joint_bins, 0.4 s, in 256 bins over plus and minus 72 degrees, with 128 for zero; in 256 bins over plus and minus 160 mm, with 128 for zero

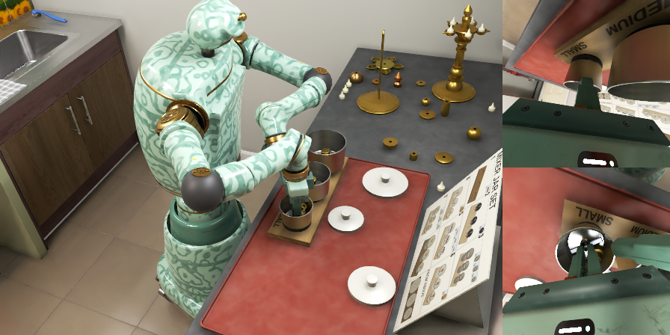R joints 125 62 -116 130 122 -95 73, 409 -266 77, 0 -2 -100, -34 94 -2, 7. L joints 87 -6 -86 109 66 -87 81, 381 -219 99, 34 -60 -72, 87 50 -1, 0. Torso joints 231. Base. Camera 628 -1250 1061, -25 73 -63, 96 25 -9

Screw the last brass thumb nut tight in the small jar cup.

129 128 128 128 129 127 128 83 128 128 128 128 128 128 128 0 128 128 128 128
